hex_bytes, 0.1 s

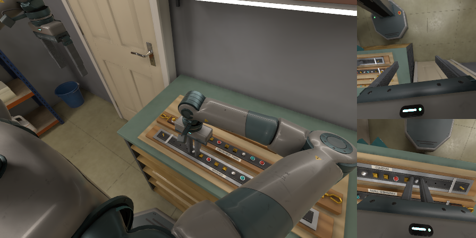R 13 620 375, 0 100 0, -82 0 57, 21. L -442 332 593, 0 100 0, -86 0 51, 128. Base. Camera 666, -6 74 67, 100 8 0

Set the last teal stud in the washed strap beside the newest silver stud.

7E77F57A4800800800D66800800800800800800000800800800
